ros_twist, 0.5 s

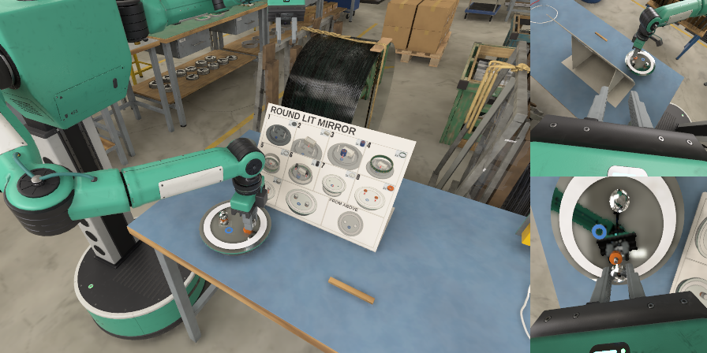R 657 -53 73, 1 1 -100, -11 99 1, 23. L 573 372 414, 33 -70 -64, -90 -43 1, 33. Base. Camera 949 -536 686, -35 69 -63, 90 44 -2

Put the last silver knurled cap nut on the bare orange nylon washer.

right_twist: {linear: {x: -0.020, y: -0.008, z: -0.006}, angular: {x: 0.00, y: 0.00, z: 0.00}}
right_gripper: {position: 0.000}
left_twist: {linear: {x: 0.000, y: 0.000, z: 0.000}, angular: {x: 0.00, y: 0.00, z: 0.00}}
left_gripper: {position: 0.033}
cmd_vel: {linear: {x: 0.000, y: 0.000}, angular: {z: 0.000}}
